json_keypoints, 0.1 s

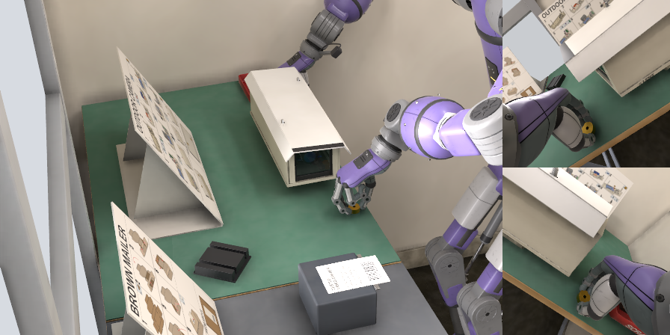R 416 -358 -25, 0 0 -100, 100 -1 0, 18, tips 15 28 124, 23 62 125, 7 62 125, -10 41 57. L 419 137 -25, 0 0 -100, -100 1 0, 18, tips 15 -30 124, 23 -64 125, 7 -63 125, -10 -41 58. Base. Camera 900 1457 959, -17 -83 -53, -97 23 -6
{"right": {"points": [415.5, -358.1, 95.0, 396.5, -358.3, -25.0, 435.0, -358.5, -24.9], "thumb": [15.3, 28.2, 124.2], "index": [23.5, 61.9, 125.5], "middle": [6.7, 61.5, 125.0], "ring": [-9.8, 41.1, 56.9]}, "left": {"points": [418.8, 136.6, 94.7, 399.8, 137.3, -25.4, 438.0, 137.1, -25.3], "thumb": [15.0, -30.5, 123.9], "index": [23.4, -64.0, 125.2], "middle": [6.5, -63.5, 124.8], "ring": [-9.8, -41.3, 57.7]}, "base": [0.0, 0.0, 0.000]}

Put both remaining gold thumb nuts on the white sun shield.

{"right": {"points": [415.5, -358.1, 101.5, 403.9, -358.3, -18.5, 427.7, -358.4, -18.4], "thumb": [15.9, 38.6, 121.7], "index": [22.6, 56.1, 123.3], "middle": [6.4, 56.1, 123.0], "ring": [-9.7, 41.1, 56.6]}, "left": {"points": [418.7, 136.5, 101.2, 407.2, 137.2, -18.8, 430.5, 137.1, -18.7], "thumb": [15.9, -40.5, 121.6], "index": [22.5, -58.5, 123.4], "middle": [6.4, -58.9, 123.0], "ring": [-9.8, -42.2, 56.0]}, "base": [-0.1, -0.1, 0.000]}
